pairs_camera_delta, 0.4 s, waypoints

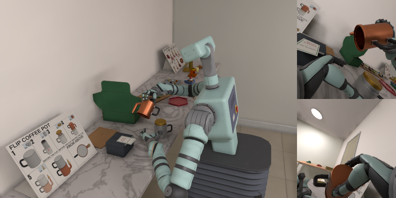R 7 20 1421, -12 80 -59, -58 -54 -61, 68, tips 12 -2 105, 18 79 107, 3 79 105. L 22 186 1430, 42 -23 88, 91 14 -40, 81, tips 13 14 102, 18 -89 104, 4 -93 104. Base. Camera 832, -3 -91 -40

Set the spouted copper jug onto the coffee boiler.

R: position x=+13 y=+3 z=-1 rotation rx=+15.0 ry=-7.1 rz=-3.8 grip=-15 thumb thumb_x=+1 thumb_y=+26 thumb_z=+1 index index_x=-1 index_y=-11 index_z=+1 middle middle_x=+1 middle_y=-12 middle_z=-1 | L: position x=+25 y=+7 z=+35 rotation rx=-0.1 ry=+1.1 rz=+1.1 thumb thumb_x=+0 thumb_y=-1 thumb_z=+0 index index_x=+0 index_y=-3 index_z=-2 middle middle_x=+0 middle_y=+0 middle_z=+0 | base forward=+0 left=+0 turn_left=+0.0
